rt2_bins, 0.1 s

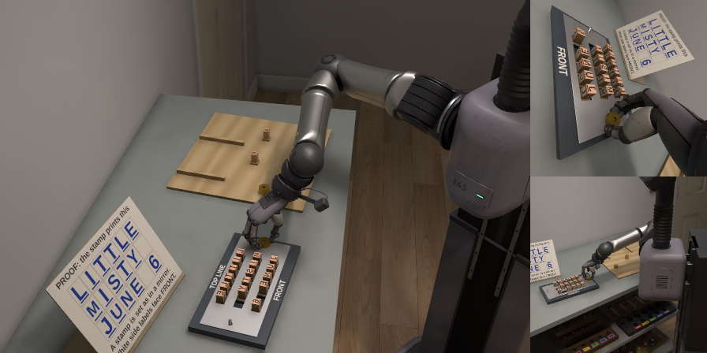R 388 -288 35, -1 1 -100, 95 -33 -1, 19, tips 12 25 104, 20 56 106, 5 56 105, -8 36 47. Base. Camera 1001 449 935, -51 -61 -61, -77 64 0

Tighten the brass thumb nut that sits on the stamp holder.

0 128 128 128 128 127 98 242 128 128 128 128 128 128 128 128 128 128 128 128 128 128 128
